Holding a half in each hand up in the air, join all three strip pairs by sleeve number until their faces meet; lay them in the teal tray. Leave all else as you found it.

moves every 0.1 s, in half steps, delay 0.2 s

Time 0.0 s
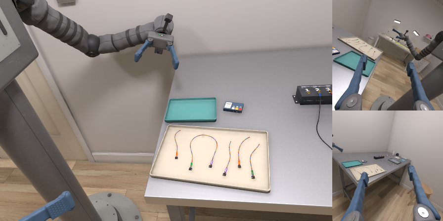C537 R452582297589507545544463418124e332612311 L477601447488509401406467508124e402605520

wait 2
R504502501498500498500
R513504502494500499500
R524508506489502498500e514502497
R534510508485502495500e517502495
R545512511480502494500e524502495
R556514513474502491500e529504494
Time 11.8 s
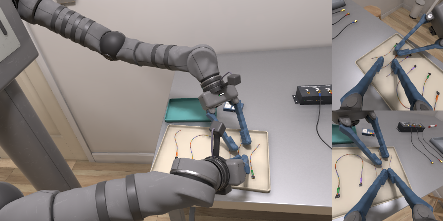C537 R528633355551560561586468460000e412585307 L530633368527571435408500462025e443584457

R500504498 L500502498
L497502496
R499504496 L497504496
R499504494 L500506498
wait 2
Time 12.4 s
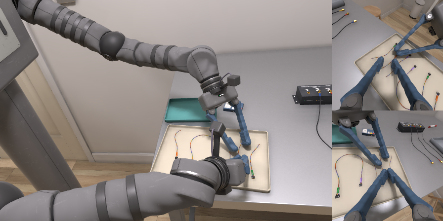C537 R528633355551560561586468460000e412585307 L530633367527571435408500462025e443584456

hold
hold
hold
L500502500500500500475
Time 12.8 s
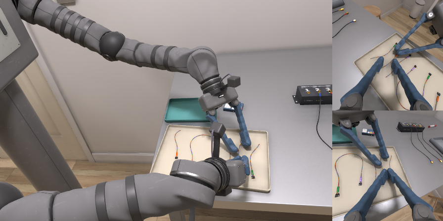C537 R528633355551560561586468460000e412585306 L530633367527571434408500462025e443584456

hold
hold
hold
hold
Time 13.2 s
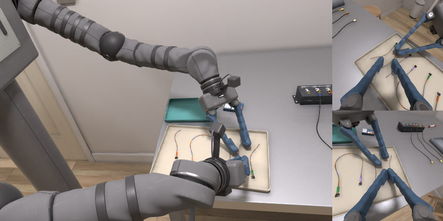C537 R528633355551560561586468460000e412585306 L530634367527571434408500462016e443584456

hold
R498502498
R497496495
R496490491
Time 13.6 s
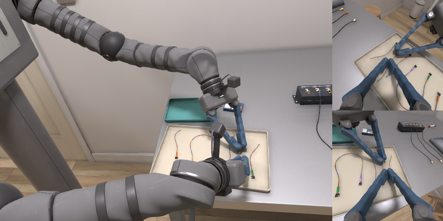C537 R528633355551560561586468460000e412585306 L530634367527571434408500462000e443584456

R498488492
hold
hold
hold
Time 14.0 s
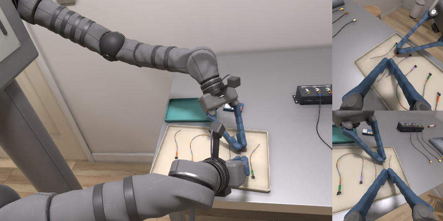C537 R528631354551561561586468460000e412585305 L530634367527571434408500462000e443584456

hold
hold
R496484489502504502526 L500496500
R492468479504508507500 L500490502
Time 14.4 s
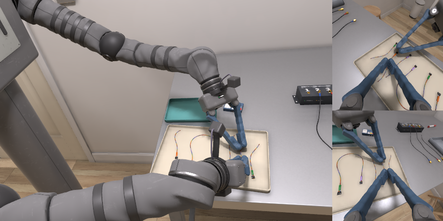C537 R528631354551561561586468460000e412584305 L530634367527571434408500462000e443584456

R486464482507518515500 L500486502
R483470495511524524500 L500482502
R480480504514530530500 L498480502
R479482508516532531500 L499476504502500500500
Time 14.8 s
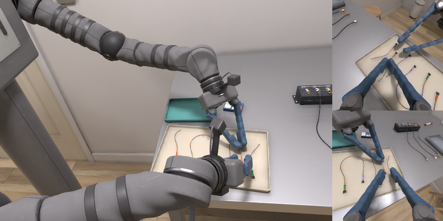C537 R526627351552562559585473454026e410583302 L530632367527570434408500462000e443584456

R479484508516534531500e490500490 L497474505502502502500
R480484510516534531500e490502492 L495470503504502501500
R480484510514534532500 L492466502504502501500
R480484510514532532500 L492462502504504501500
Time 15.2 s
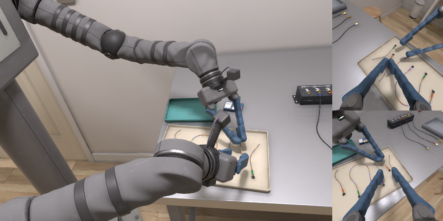C537 R523624352551566555577493437026e408582299 L530628368527571435407500462000e444583458

R480484510514532532500 L492464502504504501500
R480486510514532532500 L492464502505504503500
R478484511514532532500 L492466502505504503500e517476513
R480484510514534532500 L492462502505504503500e520472517
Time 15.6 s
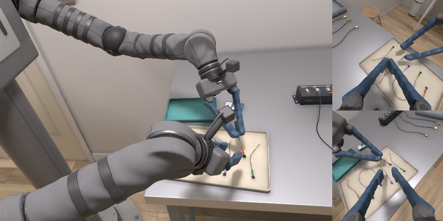C537 R520621354549571551563512424026e407581298 L528622368525573436407501464000e445581460

R480484510514534532500 L490466502504504501500
R480484510514534532500 L488464502504504501500
R478484511514532532500 L484466503504504501500
R478484511516532531500 L483468505507504503500
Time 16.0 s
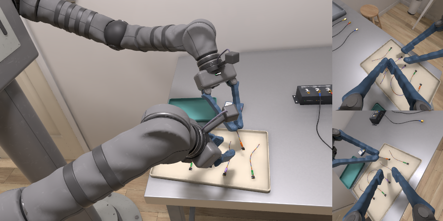C537 R516618356545575548544528415026e408580297 L527616368523575438406500465000e448577462

R478484513516532531500 L481470506507504503500
R480484512514532532500 L479470506505504503500
R480484512514532532500 L477474507504506501500
R480484510514532532500 L475474509504506501500
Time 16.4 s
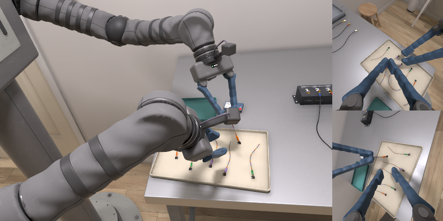C537 R512616357540578547520542412026e409579297 L524611369521577440405501467000e450575464

R478484511514534532500 L473476509505506503500
R478484511514534532500 L469478510505504503500
R478484511514534532500 L467484511505504503500
R478484511514532532500 L467486511506504501500
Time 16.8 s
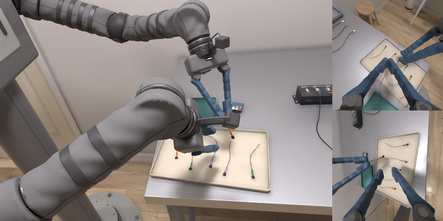C537 R509613359535581546495551414026e410578298 L520606371519579441405501470000e451573467

R480482510514532532500 L467488511506504501500
R480482512514532532500e508502511 L468488512505504503500
R480482512514532532500 L466488513505504503500
R478484513514532532500 L465488511505504503500
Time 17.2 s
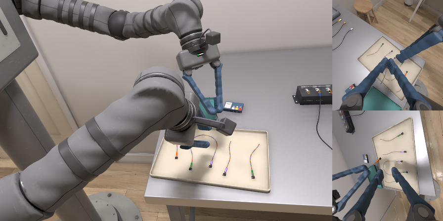C537 R505610361529583547469555422026e412577298 L514604372517581444404501472000e451572471

R478484513514532532500 L465488511504504501500
R478484513514532532500 L467488511504504501500
R480484512514534532500 L465488511504504501500
R478484511514534532500 L468488512505504503500e501500514
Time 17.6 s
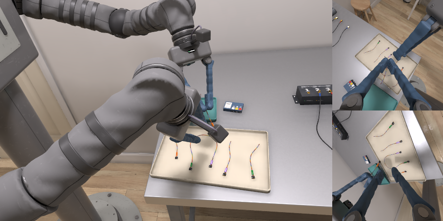C537 R501607363522584550443552437026e413577300 L508602374515582445403501474000e451572475

R478482511516534531500 L466488513505504503500
R478482513516532531500 L465488511505504503500
R480484512516532531500 L465488511505504503500
R480484514514532532500 L467488511504504501500
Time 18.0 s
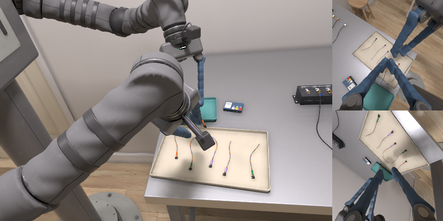C537 R497604365517583554423545455026e413578301 L502600376513584447403500476000e451572478

R482486514514532532500 L470488512504504501500
R483488516514532532500 L471488510504504501500
R489494518514532532500 L473490509
R492500520514532532500 L477492507504502501500
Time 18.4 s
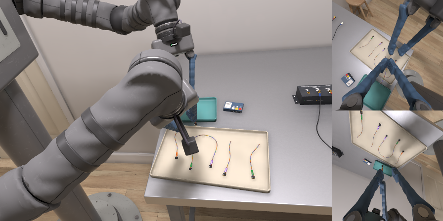C537 R495602367513581557410534472026e413578301 L498598378512585449402500478000e452571480

R496506523514532530500 L481494506504502501500
R498508523514530528500 L485494505
R501506516510520518500 L489496504502502502500
hold
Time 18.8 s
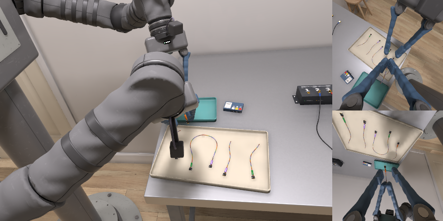C537 R493602370510578562402519492026e414581304 L494597379511586451402501479000e452570482

hold
hold
hold
hold
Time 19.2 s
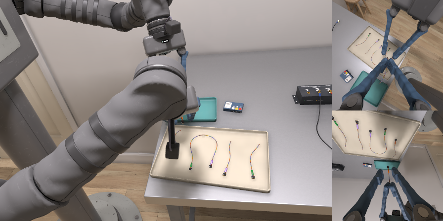C537 R494602372509577564401513499026e414583306 L493596380510587451402500480000e452569482

hold
hold
hold
hold
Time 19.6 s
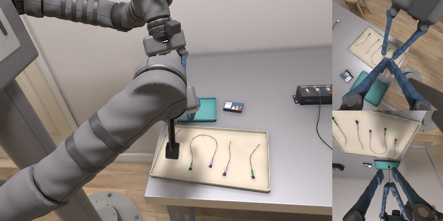C537 R494602372509577564401513499026e414583306 L493596380510587451402500480000e452569482

hold
R499502504498508492490 L500500498500490500500
R496504509497518484500 L498500498500480500500
R494506513498524478500e450558506 L496500499500470500500e500496508
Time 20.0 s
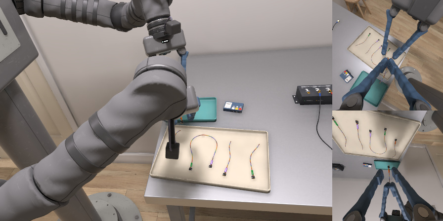C537 R494602372509577564401513499026e414583306 L493596380510587451402500480000e452569482

R494506513499528476500 L496500499500464500500e504486511
R496506513499528474500 L498500498500460500500e509478513
R496506513499528474500e444550503 L498498498500460500500e510474508
R497508515497528474500e446538494 L496498499500460500500e509472506
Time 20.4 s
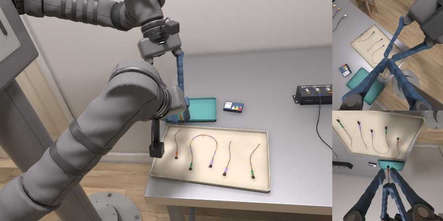C537 R493604374527575560404525512016e407590307 L492596379518587454407500463000e452569483

R500508518497526476500e453528491 L496500501500462500500e511470502
R504510522498518482500e471516496 L496500499500464500500e512466500
R507510523e488508500 L496500499500468500500e512466498
R507508517501504496500e498502500 L498500500500478500500e508474498
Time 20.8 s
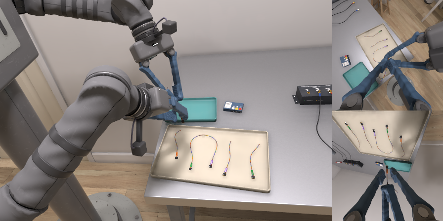C537 R492605377546571553411539526016e398597306 L492596379529587459418500443000e454564484

R504506509 Le504486499
hold
R502502500500500500484
R500500500
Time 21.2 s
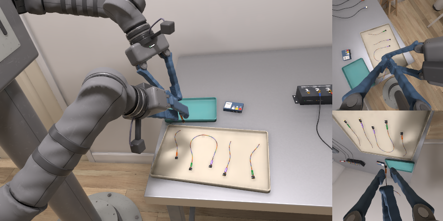C537 R493606379550569552413541529016e397598306 L491596379533587463426500433000e456560484

hold
hold
hold
hold
